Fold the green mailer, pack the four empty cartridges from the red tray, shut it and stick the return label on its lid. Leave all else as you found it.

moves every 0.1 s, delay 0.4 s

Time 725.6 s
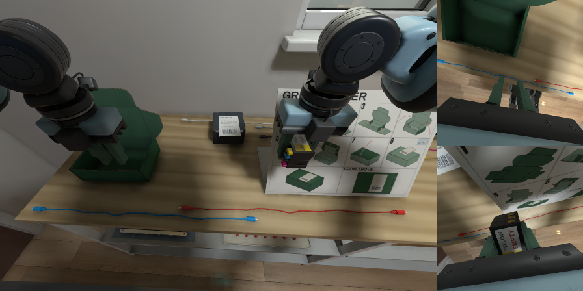C548 R543569307500600500600500498042e615518276 L443573303501600500600499500026e376523266

B502518500
B502518500
B502518500
B502518500
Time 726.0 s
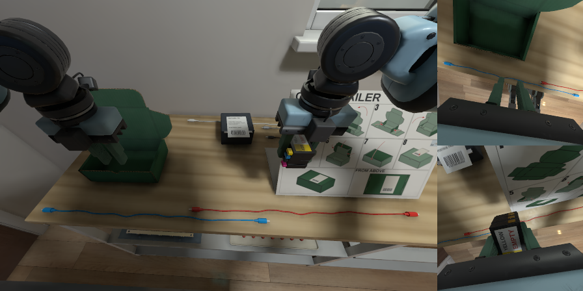C548 R543569307500600500600500498042e615518277 L443573303501600500600499500026e376523266

B502518500
B502518500
B502518500
B502518500
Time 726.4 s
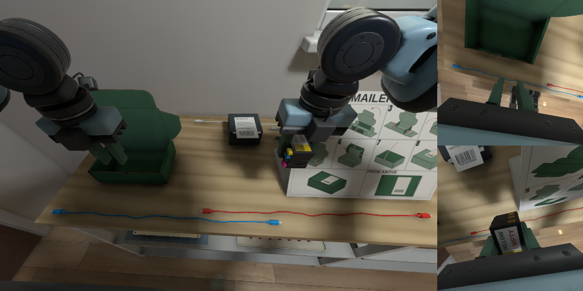C548 R543569307500600500600500498042e615518276 L443573303501600500600499500026e376523266

B502518500
B502518500
B502518500
B502518500
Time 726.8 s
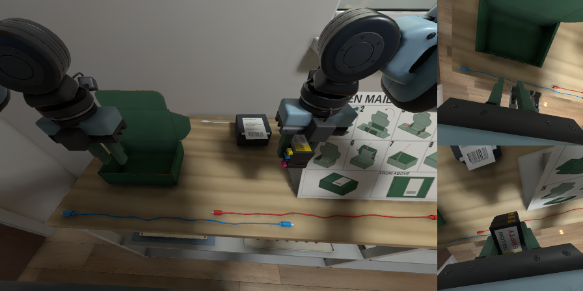C548 R543569307500600500600500498042e615518276 L443573303501600500600499500026e376523266

B501518501
B501517501
B502517500
B502517500
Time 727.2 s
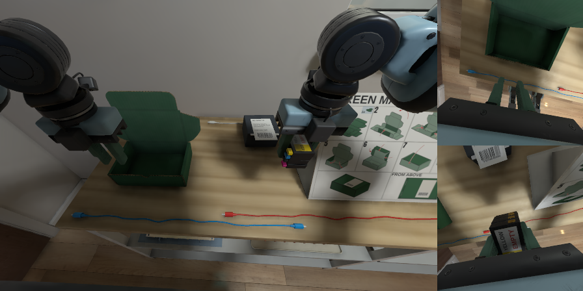C548 R543569307500600500600500498042e615518277 L443573303501600500600499500026e376523266

B502517500
B502517500
B502517500
B502517500
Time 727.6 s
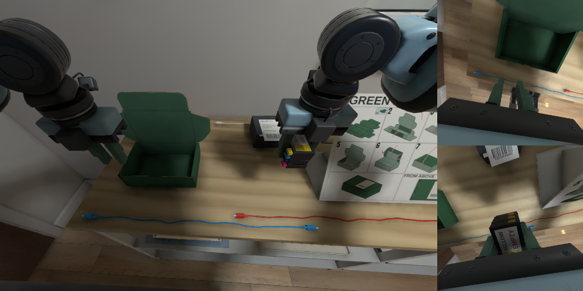C547 R543569307500600500600500498042e615518277 L443573303501600500600499500026e376523266

B502517500
B501517500
B501516500
B502515500
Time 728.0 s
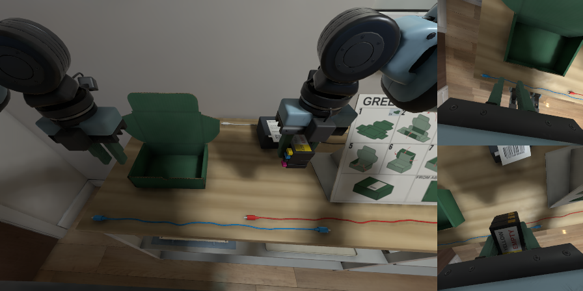C548 R543569307500600500600500498042e614518277 L443573303501600500600499500026e375523266

B502515500
B501515500
B501515500
B502515500
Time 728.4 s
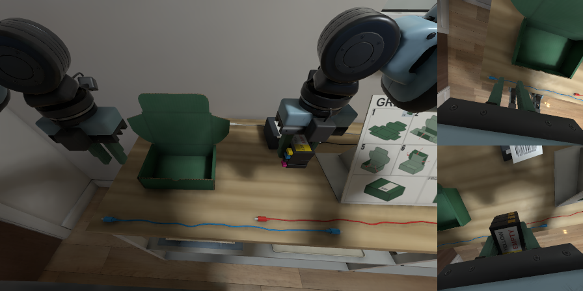C547 R543569307500600500600500498042e615518277 L443573303501600500600499500026e376523266

B502514500
B501514500
B501513500
B501513500
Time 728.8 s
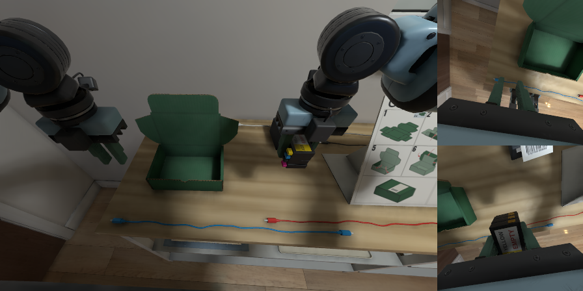C547 R543569307500600500600500498042e614518277 L443573303501600500600499500026e375523266

B502513500
B502512500
B501512500
B501511500
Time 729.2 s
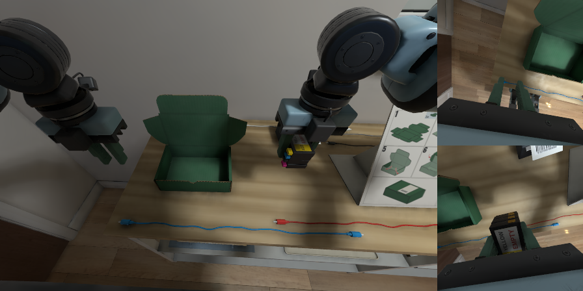C547 R543569307500600500600500498042e615518277 L443573303501600500600499500026e376523266

B501511500
B501511500
B501510500
B501509500
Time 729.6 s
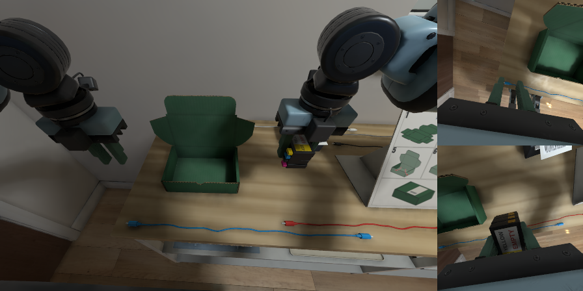C548 R543569307500600500600500498042e615518277 L443573303501600500600499500026e376523266

B501509500
B501509500
B501508500
B501507500
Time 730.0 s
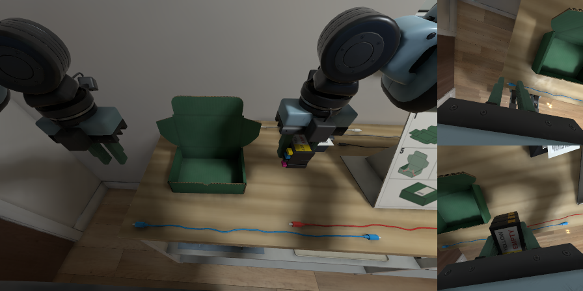C548 R543569307500600500600500498042e615518277 L443573303501600500600499500026e375523266

B501507500
B500507500
B500506500
B501505500
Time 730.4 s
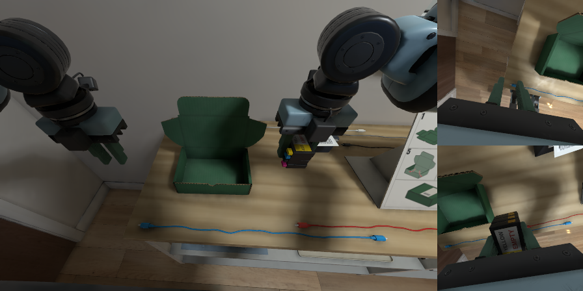C548 R543569307500600500600500498042e615518277 L443573303501600500600499500026e375523266

B501505500
B500505500
B500504500
B500503500
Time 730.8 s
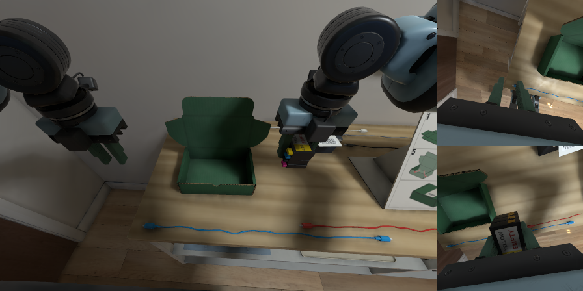C547 R543569307500600500600500498042e615518277 L443573303501600500600499500026e376523266

B500503500
hold
B501502500
hold
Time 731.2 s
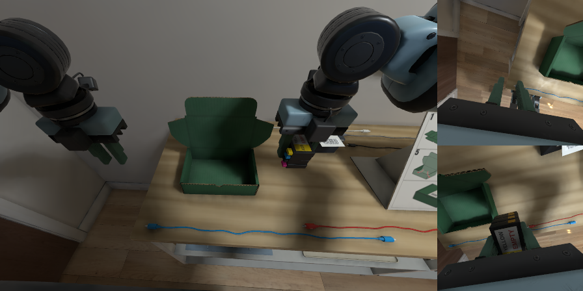C547 R543569307500600500600500498042e615518277 L443573303501600500600499500026e375523266

hold
hold
hold
hold
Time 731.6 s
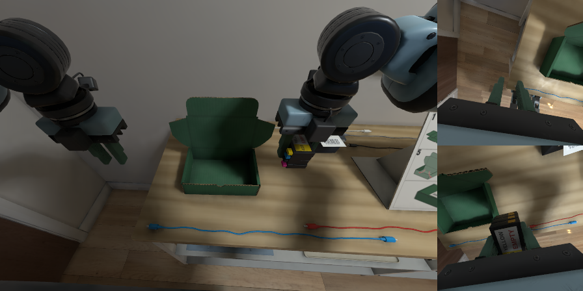C547 R543569307500600500600500498042e614518277 L443573303501600500600499500026e375523266

hold
R486505504
R471510507
R457515511
R449518513e455503526
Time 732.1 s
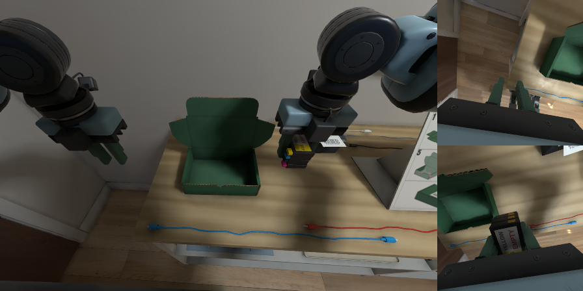C548 R543569307500600500600500498042e614518277 L443573303501600500600499500026e375523266

R446520514e449504525
R446520515e449509522
R449522515e451512518
R456524513e457513513
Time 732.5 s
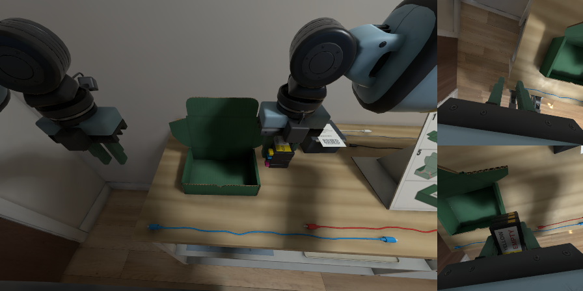C548 R529574310500600500600500498042e600519286 L443573303501600500600499500026e375523266

R474524511501500500500
R491521508
R500512505
hold
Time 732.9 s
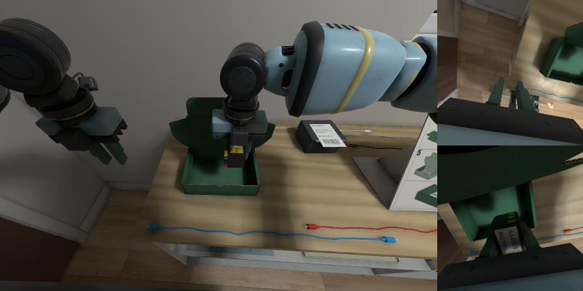C548 R506584316500600499600500498042e578523294 L443573303501600500600499500026e375523266

hold
hold
R500516501
R500532502
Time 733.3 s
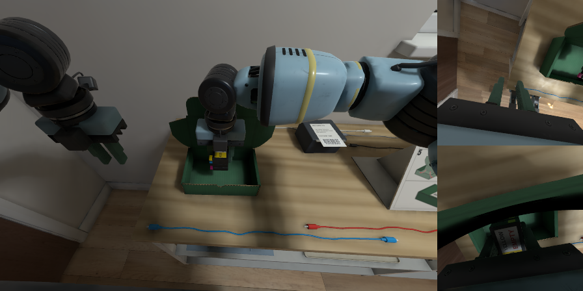C548 R502591318500600500600500498042e575527295 L443572303501600500600499500026e375523266

R500542501
R500540501e497518502
R501529500
R501516500500500500520
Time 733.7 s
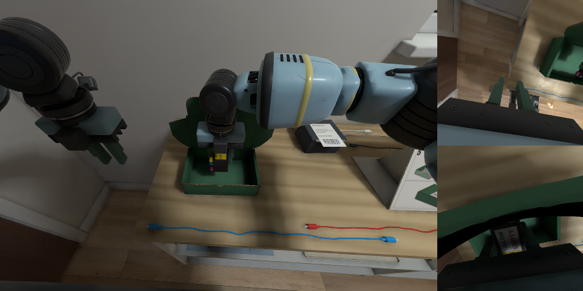C547 R502595319500600500600500498042e575528295 L443572303501600500600499500026e375523266

R500507499
R500502500
hold
R500500500
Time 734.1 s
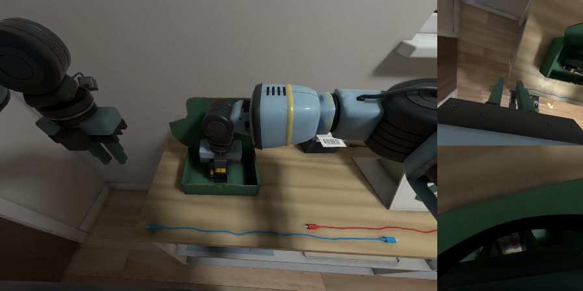C548 R502610319500600500600500498043e574536296 L443573303501600500600499500026e375523266

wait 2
R500489499 L503501501501507499500
R500478498 L506503502503514498500
R500468497 L508504502504521496500
R499463495 L510505503504525495500
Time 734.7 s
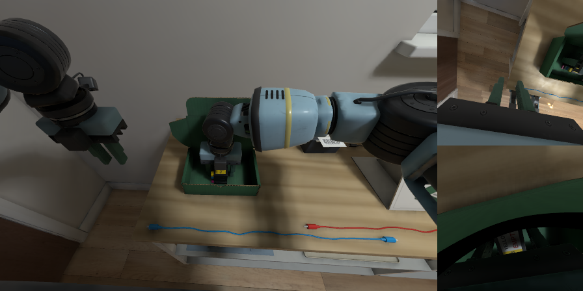C548 R502611319500600500600500498062e574537296 L443573303501600500600499500026e375523266

R500459495e504476497 L511505504505527495500
R500459495500500501492e503476496 L511505504505528495500
R501460497500500502500e507479495 L511505503505528496500
R502460498500500504485e509483495 L511505503505527496500
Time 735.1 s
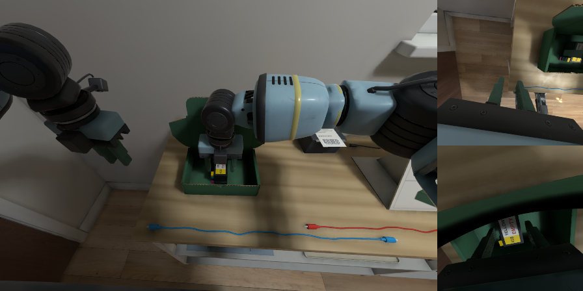C547 R502598318500600500600500498062e575531295 L446574304506600504596495472026e375526266

R503459501500500507500e514485494 L511505503505527495500
R504460501500500508488e517487493 L511505503505527495500
R504460502500500508500e515487493 L511505503505527495500
R504460502500500508487e516488492 L511505503505527495500
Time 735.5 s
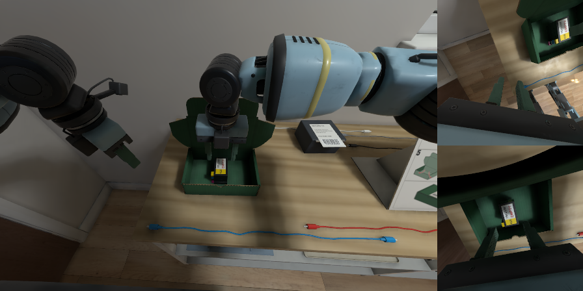C547 R502583316498600500600502498047e577524294 L451576305514599507579493439026e374528266

R504460503500500509500e514490493 L511506503505528495500
R505462505500500508492e511492494 L511506503505528495500
R504465512500500507500e504492496 L511506502505527496500
R503470521500500505494e497492498 L513507502504525496500
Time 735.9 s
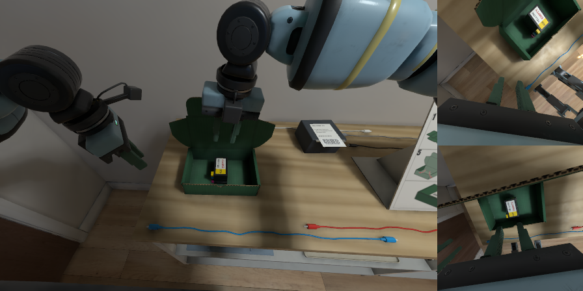C548 R504565317486599501599514498023e584518291 L455578307524597506548494412026e374531267

R502478530 L527515502503517497500
R502485534 L541524502e525507527
R502495529 L542526501500501500500e527505527
R501500520 L533521500500500500500
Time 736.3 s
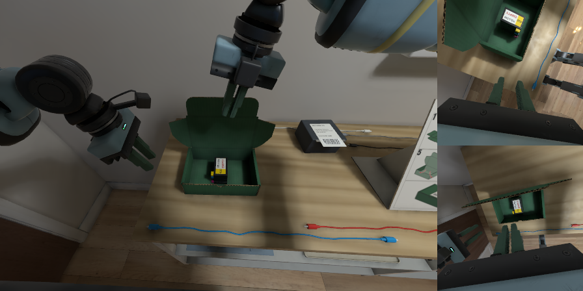C547 R506549320475597501597525498000e588513289 L460581308532595501509498400026e375534268

R500502510 L518511499
L505504499
L500500500
hold
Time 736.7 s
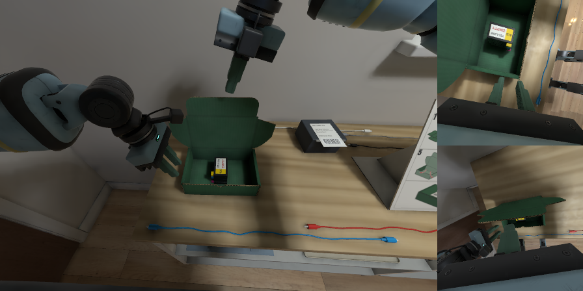C548 R506544334474597500597526498000e581512290 L477591308534594499498500400026e386537280

hold
hold
hold
L499499501
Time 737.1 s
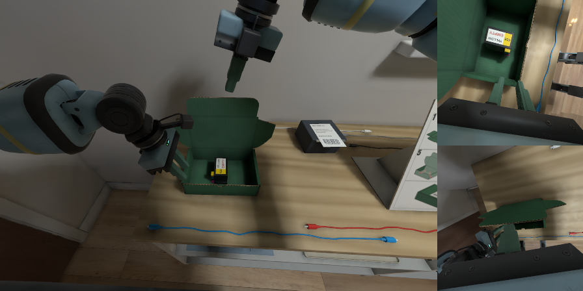C547 R506545335474597501597526498000e580513290 L479592308534594499498500400026e388538281

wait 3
R500506501 L501507499
R500511501500499500500 L501513498500499500500
R500512500 L501513499
R500509499 L500509500
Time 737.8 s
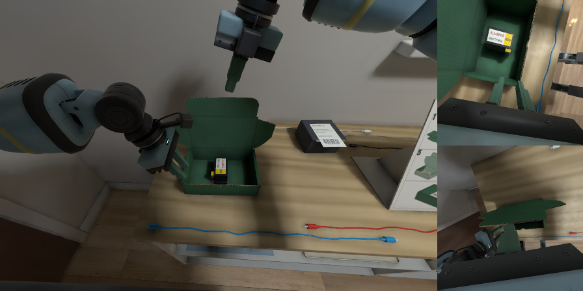C548 R506545335474597501597526498000e581513290 L478592309534594499498500400026e387538281

R500506496
R500505493
R500506491
R500509489
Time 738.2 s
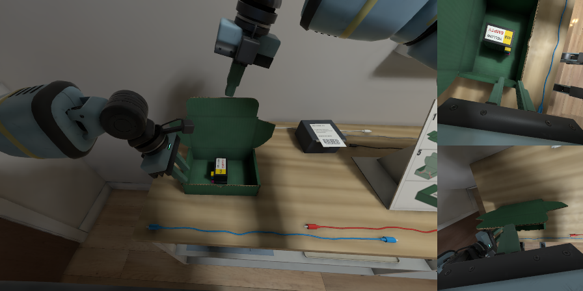C548 R506548335474597500597526499000e581515291 L479596308534594500499500400026e388540281

R499511486
R499514484
R499517483e512503497
R499522482
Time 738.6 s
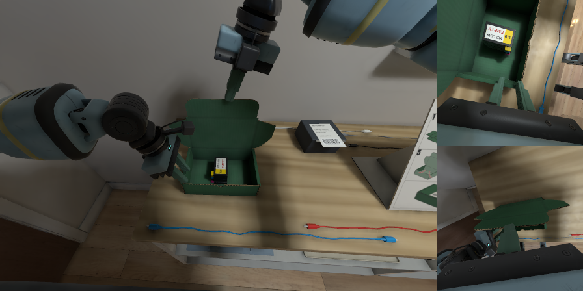C547 R506550332474597501597526499000e584516291 L479597308535594500499500400026e387540281

R499529482
R499536483
R499534487
R499527489
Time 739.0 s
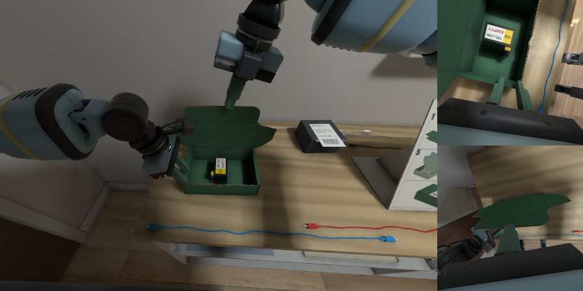C547 R506551326473596502596527499000e588515290 L479597309535594500499501400025e387540282

R499524494
R499522499
R499518504
R500514507
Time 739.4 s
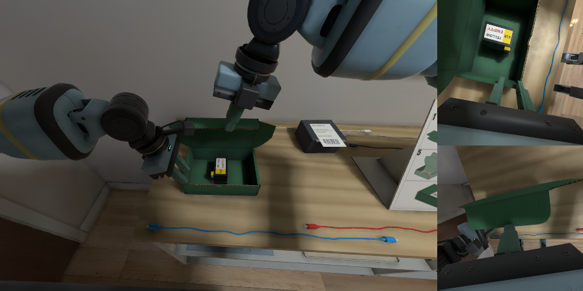C547 R506561318474597501597526499000e592519289 L479597308535594499499500400026e387540281

R500509505
hold
hold
hold
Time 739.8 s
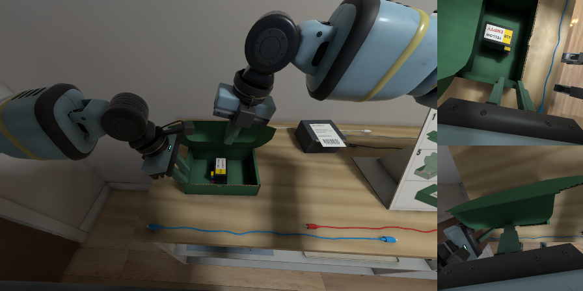C547 R506570317474597500597526499000e593524290 L479597308534594500499500400026e387540281

R500501492e503496498
R501496483500500500510e506492496
R510475486500500500507e511486492
R520457495500499500508e515483489
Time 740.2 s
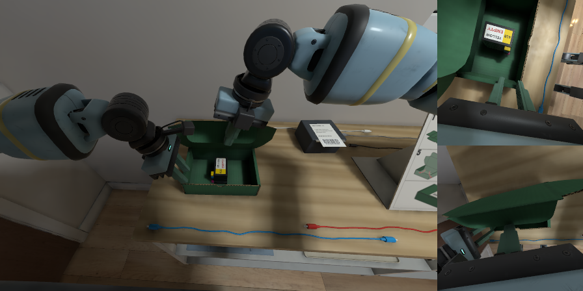C547 R506572318474597500597526499000e593525290 L479597308535594500499500400026e387540281

R528458504502492501500e520487487 L499498501
R531472509505485502506e522496488 L497493501
R533488512508479503500e526507488 L494486500
R534497514509474504505e527513488 L490482500
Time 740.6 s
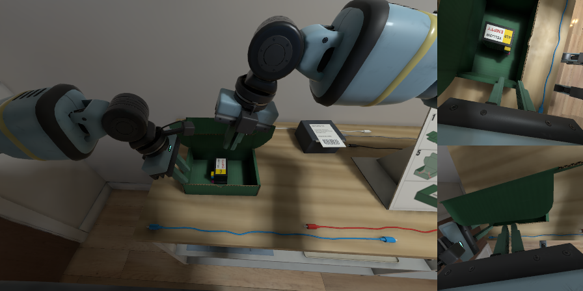C547 R508568313474597501597526499004e596521289 L479597308535594500499500400026e388540281

R534501515509473504500 L480481501
R534501515510473504504 L472482501
R534502514510473504500 L468483502e480493480
R533502514510473504504 L469483505e482493481
